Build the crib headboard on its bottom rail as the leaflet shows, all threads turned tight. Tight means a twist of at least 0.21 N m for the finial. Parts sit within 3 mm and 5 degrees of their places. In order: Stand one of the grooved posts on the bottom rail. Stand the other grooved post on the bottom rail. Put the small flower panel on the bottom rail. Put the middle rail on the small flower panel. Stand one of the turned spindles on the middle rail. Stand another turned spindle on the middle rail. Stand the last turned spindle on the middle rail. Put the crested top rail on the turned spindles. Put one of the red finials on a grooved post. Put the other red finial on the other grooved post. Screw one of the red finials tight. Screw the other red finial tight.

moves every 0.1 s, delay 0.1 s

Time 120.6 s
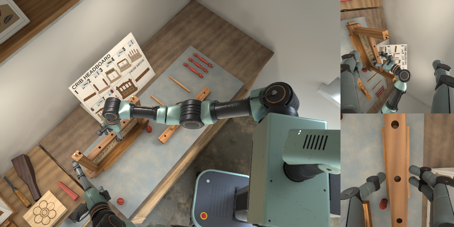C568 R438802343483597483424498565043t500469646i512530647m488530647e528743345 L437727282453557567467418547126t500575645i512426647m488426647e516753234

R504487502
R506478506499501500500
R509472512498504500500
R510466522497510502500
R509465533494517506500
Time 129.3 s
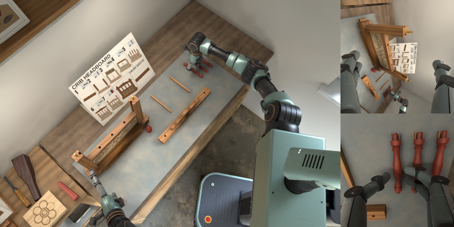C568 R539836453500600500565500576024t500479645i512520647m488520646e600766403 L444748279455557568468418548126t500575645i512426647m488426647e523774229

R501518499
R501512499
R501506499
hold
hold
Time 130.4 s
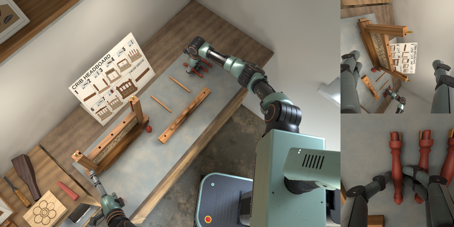C568 R539841453500600500565500576017t500482645i512516647m488516647e597768401 L445748279455557568468418548126t500575645i512426647m488426647e523774229

Rt500501500i500499500m500499500
Rt500508497i500494498m500495498
Rt500516493i500488495m500489495
Rt500521490i500484493m500485493
hold
Rt500520491i500484493m500485494
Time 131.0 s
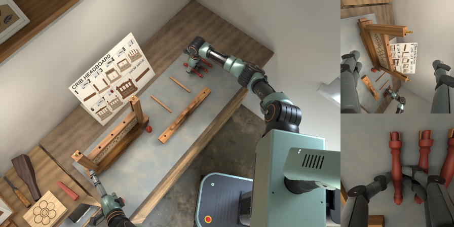C568 R539842453500600500565500576013t500484645i512515646m488514646e597768401 L444748279455557568468418548126t500575645i512426647m488426647e523774229

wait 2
R501490498
R499482498
R489475497500500503500
R476473493498500507500
R460473489497499511500
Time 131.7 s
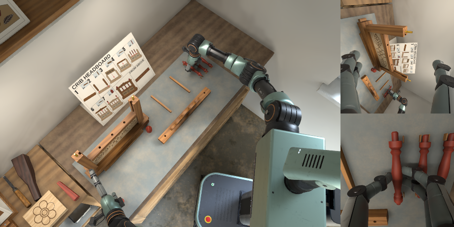C568 R534833452496600499565503576013t500484645i512515646m488514646e598766402 L445748279455557568468418548126t500575645i512426647m488426647e523774229

R447475484496499515500
R440476480496498517500
R439476478496497517500
R441475477497497517500
R443474476497497516500
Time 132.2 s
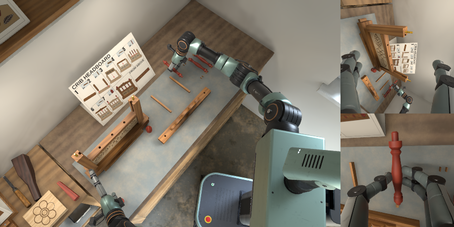C568 R504821442469595492558526577013t500484645i512515646m488514646e586767399 L444748279455558568468418548126t500575645i512426647m488426647e523774229

R443472473497496516500
R444472471497495516500
R446471469497495515500
R448469468497495515500
R450468466497494515500
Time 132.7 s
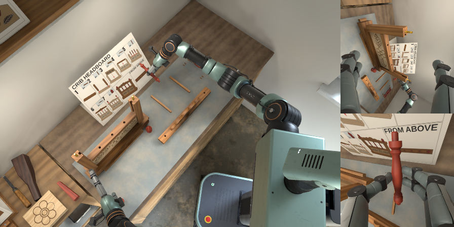C568 R474807428446582483542544579013t500484645i512515646m488514646e572767393 L444748279455558568468418548126t500575645i512426647m488426647e523774229

R452468463498493514500
R454468460498493513500
R456468458499493513500
R458468456499492513500
R460468453499491513500
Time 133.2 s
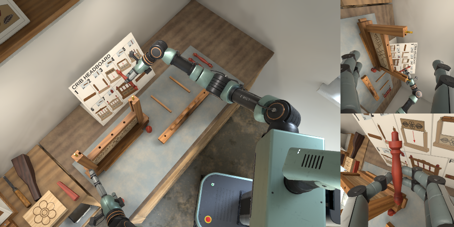C568 R449791407431567472520554582013t500484645i512515646m488514646e558765384 L444748279455558568468418548126t500575645i512426647m488426647e523774229

R464469451500491513500
R466469448500491513500
R469470447501491512500
R470470443501490513500
R474473442502490513500
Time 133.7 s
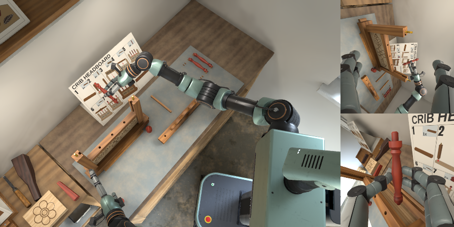C568 R431775380424551460493555583013t500484645i512515646m488514646e547763373 L444748279455557568468418548126t500575645i512426647m488426647e523774229

R477474441502490513500
R479475438503490514500
R482478437503491515500
R486481434504491517500
R490486434506493519500
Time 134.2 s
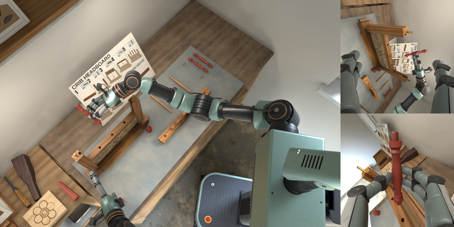C568 R420763348421533449466545583013t500484645i512515646m488514646e541765358 L444748279455557568468418548126t500575645i512426647m488426647e523774229

R495495437508496524500
R502506445510500526500
R511521463511506526500
R517529484511511523500
R521535499510512517500
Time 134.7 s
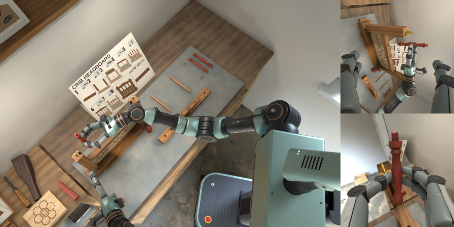C568 R421769325410507457457512590013t500484645i512515646m488514646e551781339 L444748278455557568468418548126t500575645i512426647m488426647e523774229

R519533507509511511500
R513526507506508506500
R508519504503504503500
R504510502
hold
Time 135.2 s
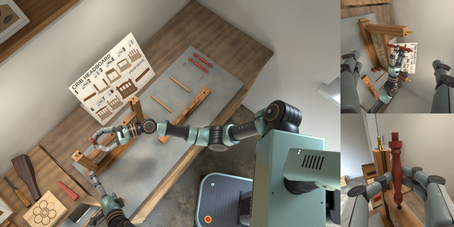C568 R427781328405500468468499595013t500484645i512515646m488514646e561789335 L444748279455557568468418548126t500575645i512426647m488426647e523774229

hold
hold
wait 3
R502498501
hold
hold
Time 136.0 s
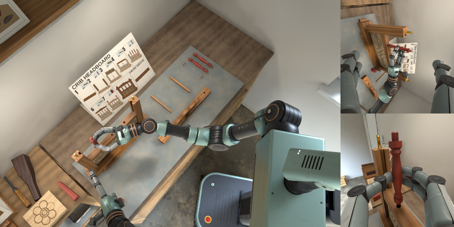C568 R427781328405500468468499595013t500484645i512515646m488514646e561789335 L444748279455557568468418548126t500575645i512426647m488426647e523774229

hold
R501501499
R501502499
R501502499
R501501500
R501502500
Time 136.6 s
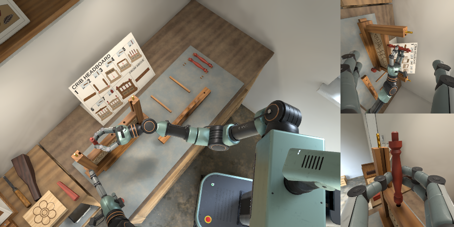C568 R427782328405500468468499595013t500484645i512515646m488514646e561789335 L444748279455557568468418548126t500575645i512426647m488426647e523774229

R502501500
R502502500
R502503500
R501506500
R501507500500501500500
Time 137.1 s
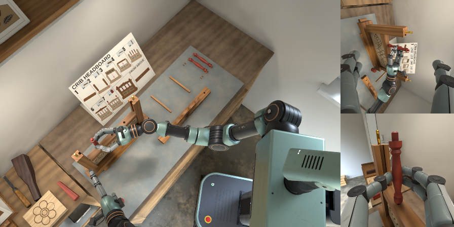C568 R427784328405500468468499595013t500484645i512515646m488514646e561789335 L444748279455557568468418548126t500575645i512426647m488426647e523774229

R501504500
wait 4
R501500500
hold
hold
Rt500515494i500488495m500488495
Rt500505499i500496499m500496499
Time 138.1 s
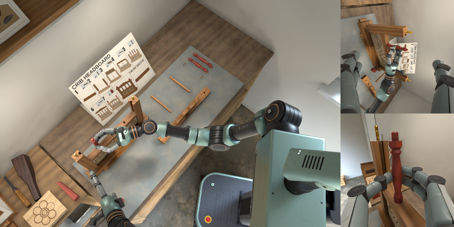C568 R426786328405500468468499595013t500484645i512515646m488514646e561789335 L445748279455557568468418548126t500575645i512426647m488426647e523774229

Rt500499500i500501500m500501500
Rt500498500i500502500m500502500
Rt500497500i500503500m500503500
Rt500496500i500504500m500504500
Rt500493500i500508500m500507500
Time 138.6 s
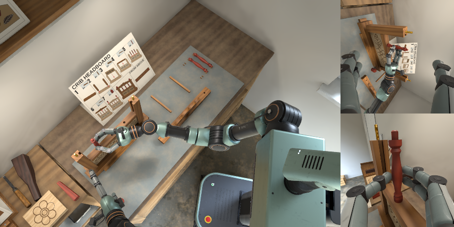C568 R426786328405500468468499595019t500481645i512517647m488517646e561789335 L444748279455557568468418548126t500575645i512426647m488426647e523774229

hold
Rm500505500
Ri500502500
hold
hold
hold
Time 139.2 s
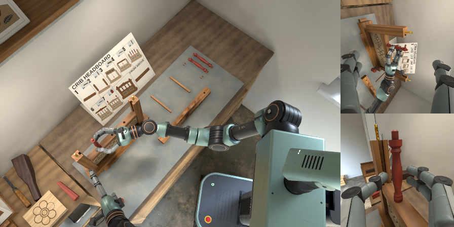C568 R427786328405500468468499595033t500475645i512525647m488525646e561789335 L444748279455557568468418548126t500575645i512426647m488426647e523774229

hold
hold
hold
R502498500
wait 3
R509498502t500501500i500499500m500499500
R518499505500499500500t500507498i500494499m500495499
R530502507502496500500t500502500i500498500m500498500
R538503508504492499500t500508498i500493498m500494498
R548509507507484498500t500500501i500499500m500499500
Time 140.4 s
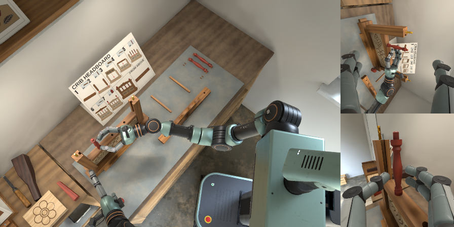C568 R435787330406501465465497594026t500478644i512521646m488522646e570794338 L444748279455557568468418548126t500575645i512426647m488426647e523774229

R553514506509478496500t500498501i500501501m500500501
R558520508510474494500
R558523512509474491500
R555526519507477488500
R551527527505481485500
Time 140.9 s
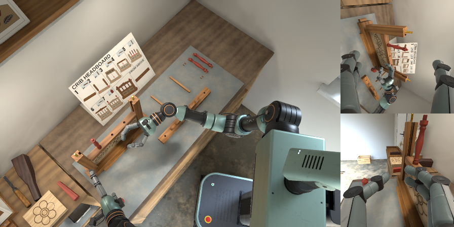C568 R463797334427518434432491573027t500477645i512522647m488521647e584796358 L444748279455557568468418548126t500575645i512426647m488426647e523774229

R546529536504487482500
R541530542503493479500
R536529548502499477500
R533528551502503476500
R530526553503507475500
